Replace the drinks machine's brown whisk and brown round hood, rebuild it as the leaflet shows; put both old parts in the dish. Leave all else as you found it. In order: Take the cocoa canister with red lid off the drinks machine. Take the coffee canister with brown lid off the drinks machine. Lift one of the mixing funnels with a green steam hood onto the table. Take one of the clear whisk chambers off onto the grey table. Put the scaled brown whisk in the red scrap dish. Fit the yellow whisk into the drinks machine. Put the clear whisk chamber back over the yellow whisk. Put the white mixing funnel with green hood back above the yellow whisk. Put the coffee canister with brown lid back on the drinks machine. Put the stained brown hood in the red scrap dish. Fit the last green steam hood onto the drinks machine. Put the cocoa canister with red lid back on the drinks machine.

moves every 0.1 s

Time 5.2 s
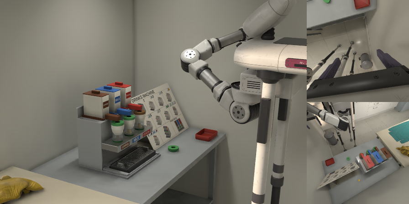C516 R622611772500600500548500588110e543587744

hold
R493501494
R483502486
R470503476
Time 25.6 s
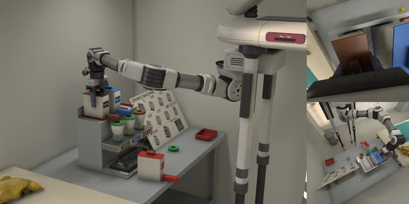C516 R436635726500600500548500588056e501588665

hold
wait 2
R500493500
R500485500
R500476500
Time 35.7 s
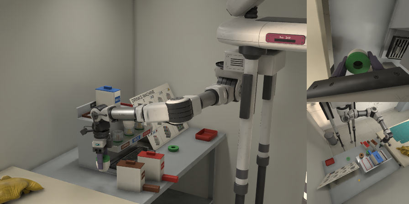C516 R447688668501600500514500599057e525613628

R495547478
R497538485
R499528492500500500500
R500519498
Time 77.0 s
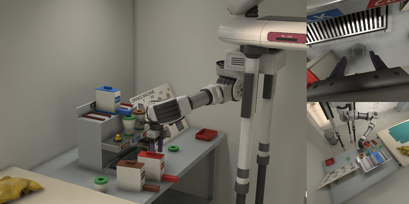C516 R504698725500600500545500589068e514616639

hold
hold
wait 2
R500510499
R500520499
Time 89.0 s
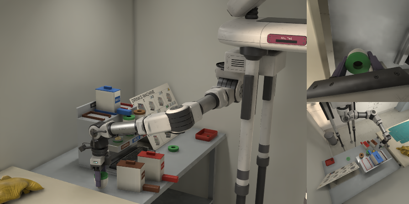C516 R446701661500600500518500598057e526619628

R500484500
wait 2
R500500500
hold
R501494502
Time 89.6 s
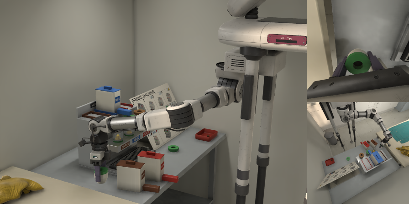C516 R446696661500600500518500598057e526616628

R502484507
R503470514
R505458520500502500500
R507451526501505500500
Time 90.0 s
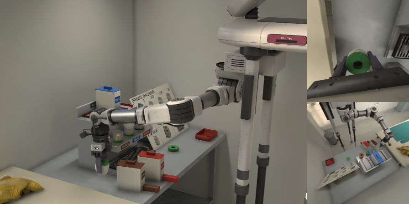C516 R447685666500600500519500598057e526611627

R508450529500509500500
R509453533500511500500
R510455537500513500500
R511459540501513499500
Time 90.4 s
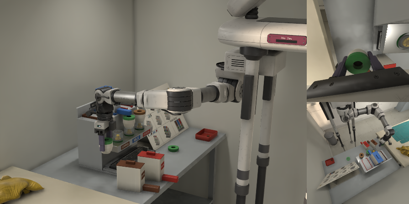C516 R451666679499600500533501595057e525600629

R512462543501512499500
R513469547501510500500
R514475551500508500500
R514486551500505500500
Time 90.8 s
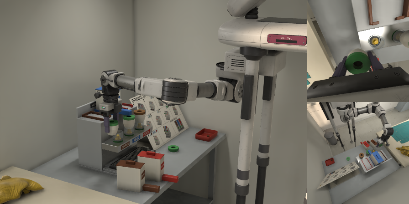C516 R456653698500600500546500589057e519594635

R513497547
R510507536
R506512521
R502511508
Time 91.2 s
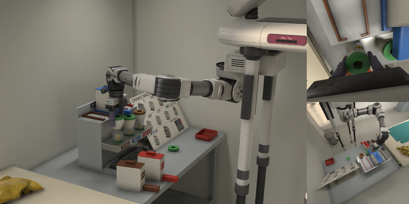C516 R459654712500600500548500588057e514593641

R500506502
hold
hold
R500503500
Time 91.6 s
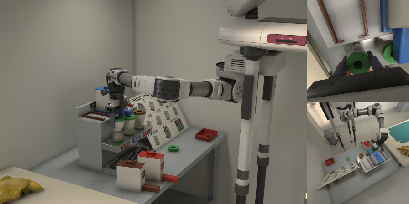C516 R459656713500600500548500588057e513594642

R501505500
R501507500
R500507500
R500508500
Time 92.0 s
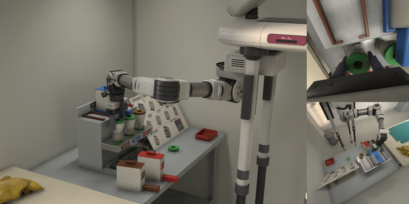C516 R460659713500600500548500588057e513595641

R500507500
R500506500
R500505500
R500503500500501500500
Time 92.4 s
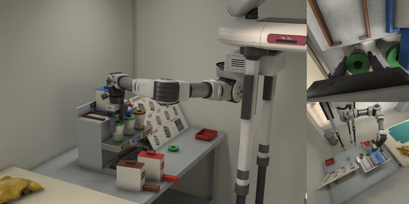C516 R460661713500600500548500588057e513597642

hold
hold
R500500500
hold
hold
hold
R500500500500500500521
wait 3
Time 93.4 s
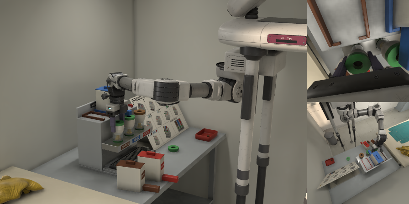C516 R460661713500600500548500588057e513597642

hold
hold
hold
R500493500
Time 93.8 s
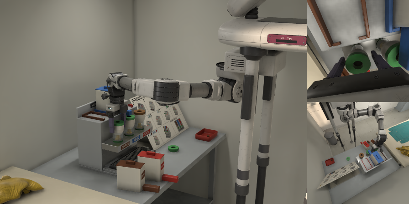C516 R460661713500600500548500587078e513597642

R500485500
R502482498
R507487496
R516495488500499500500
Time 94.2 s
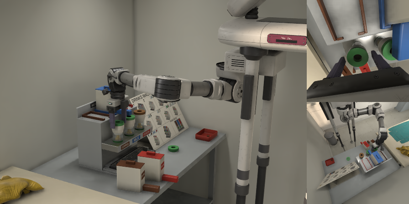C516 R461655712500600500548500587078e514594641

R526501479500498500500
R532508469500496500500
R532513462500494500500
R528519457500491499500
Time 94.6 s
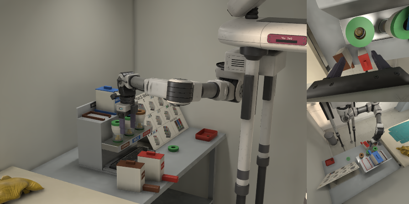C516 R474659700499600500543500590078e525594630

R524521455500489499500
R518523453500489500500
R512525452500491500500
R506528453500493500500
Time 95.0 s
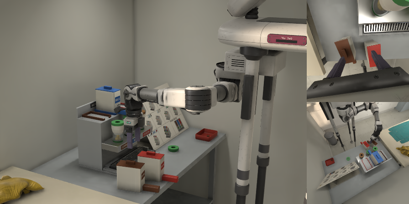C516 R481668681500600500530500596078e541598618

R502529456500496499500
R499527466
R497522478
R498514490
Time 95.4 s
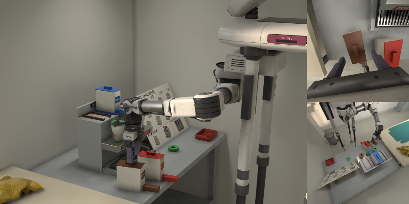C516 R480678669501600501527499596078e549603614

hold
hold
hold
hold
R500512500
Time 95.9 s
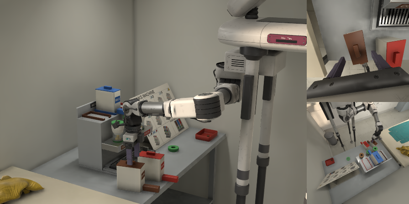C516 R480679669500600500527500596078e549603614

R500524501
R500533501
R500533501
R500531500
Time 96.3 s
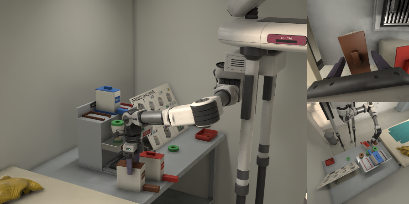C516 R480692669501600500527499596078e547609614

R500526501500500501472
R500516500e499510501
Re501507500
R500501500
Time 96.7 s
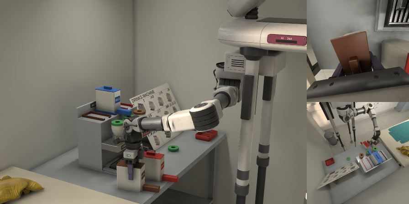C516 R480697669500600500527500596058e547613615

hold
hold
R500500500
R500500500500500500494
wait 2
R500489500
R500477500
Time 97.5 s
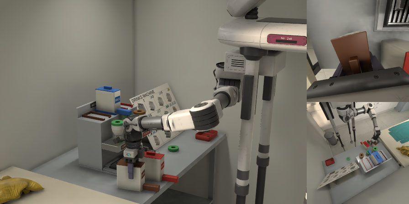C516 R480695669500600500527500596056e547613615

R500470499
R500473499
R500483500
R500493501
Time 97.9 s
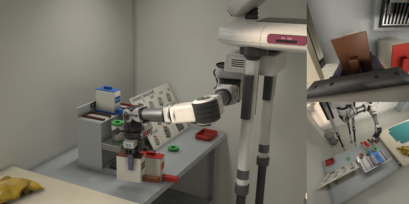C516 R480686669500600500527500596056e548607614

hold
hold
R498488501
R496475504
R494459507
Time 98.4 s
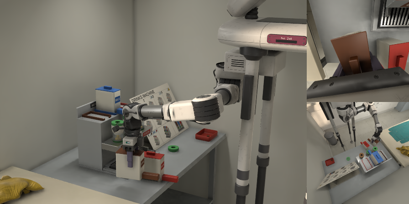C516 R479682669500600500527500596056e548604614

R492450511500501499500
R490445513500502499500e490477507
R488445516501503498500
R487447518502504498500
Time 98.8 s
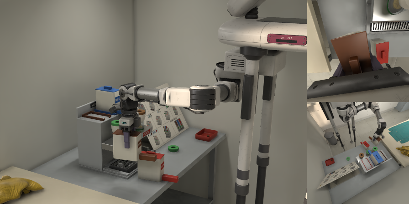C516 R476661675501600501530499596056e544595617

R484448521502505498500
R482451524501506497500
R480453527501507497500
R478457530502507497500
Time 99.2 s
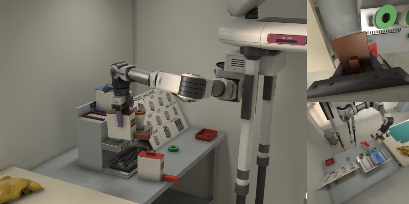C516 R469641684505600502537496593056e534587624

R476460533502506497500
R473465537502505497500
R470470539501505497500
R468477541501505498500
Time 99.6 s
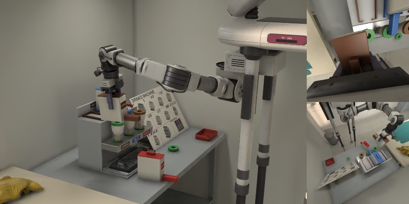C516 R458626698510599505544491589056e520582638

R467483543501504498500
R465490545
R465497544500501500500
R468506540
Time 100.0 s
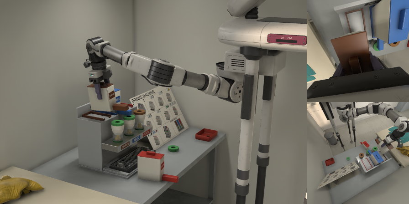C516 R444621715512599506548489587056e506581658

R473513534
R482517522
R490518511
R497512502
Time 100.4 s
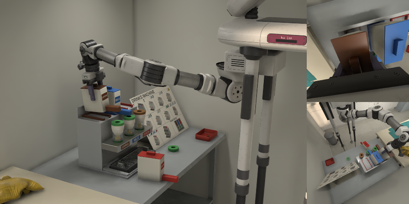C516 R436627725512599506548489587056e500585670

hold
hold
hold
R499503501
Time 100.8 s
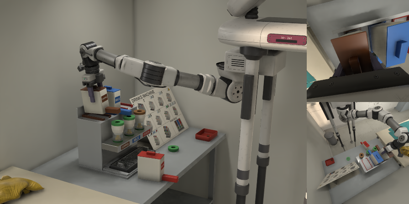C516 R436628725511599506548490587056e500586669

R499506501
R499509501500500499500
R500508500
R498505499
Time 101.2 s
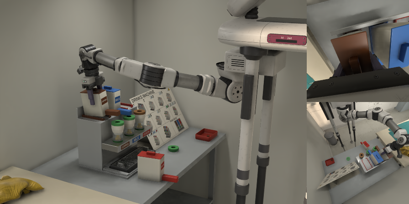C516 R435631726512599506548489587056e500587670

R496502499500500501500
R498502500498500503500e502495499
R502504501497500505500
R504504502497500507500
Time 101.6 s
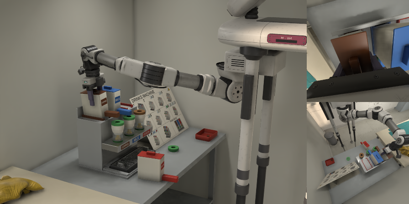C516 R435633726508600503548494588056e500586669

R504505502497500507500
R503506502498500505500
R502507501499500503500
hold
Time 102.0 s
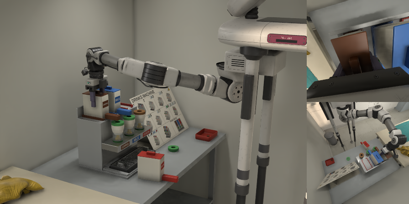C516 R436635726501600501548499588056e501585666

hold
hold
R500500500500500500500
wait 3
R500500500500500500522
hold
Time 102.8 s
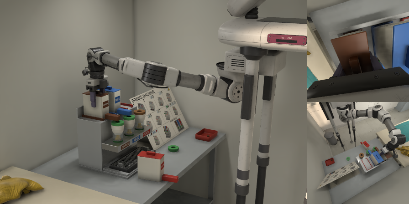C516 R436635726500600501548499588056e502585665

hold
hold
hold
hold
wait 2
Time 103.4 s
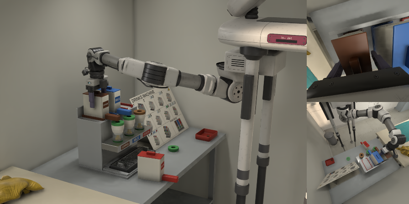C516 R436635726500600501548499588078e502585665

R500489500499500499500
R500475500
R502460500
R507454498
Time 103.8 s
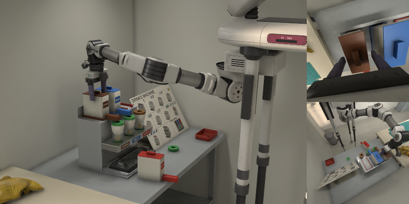C516 R437624726501600500548500588078e502582667

R515458496
R524470497
R535487501
R544500507500500500500
